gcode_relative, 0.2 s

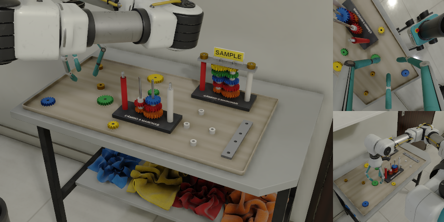R 437 -30 140, 0 -1 -100, -52 85 -1, 57, tips 0 -35 199, 30 18 199, -30 17 199. Base. Camera -379 -822 739, 71 43 -55, 52 -85 0

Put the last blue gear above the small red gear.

G91 G1 X-9.2 Y38.3 Z-26.5 A0.1 B-0.1 C-0.5 S56.6
